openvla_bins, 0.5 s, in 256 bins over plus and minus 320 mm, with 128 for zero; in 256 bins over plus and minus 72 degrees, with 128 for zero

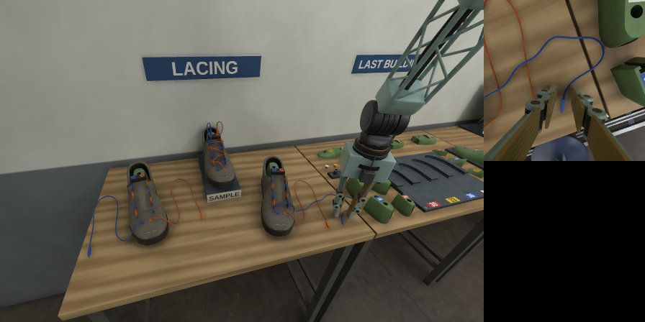R 350 169 751, -3 82 56, 97 16 -18, 30. Camera 585, 3 -82 -56

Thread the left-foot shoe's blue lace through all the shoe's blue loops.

128 131 130 128 129 129 0
